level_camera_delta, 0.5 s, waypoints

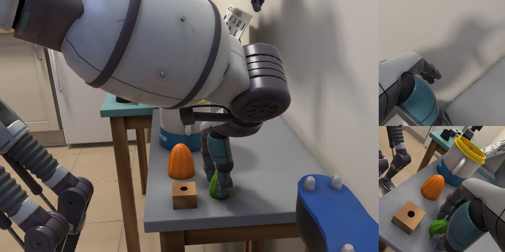R 43 366 585, 0 100 1, -19 -1 98, 32, tips 22 31 154, 30 84 155, 5 84 154. L 101 88 987, 0 100 0, -99 0 14, 119, tips 22 14 152, 30 -130 154, 6 -130 154. Camera 399, -1 40 92, 100 4 0

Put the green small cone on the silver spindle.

R500500500500500500483t500508498i500493499m501498500 L500500500
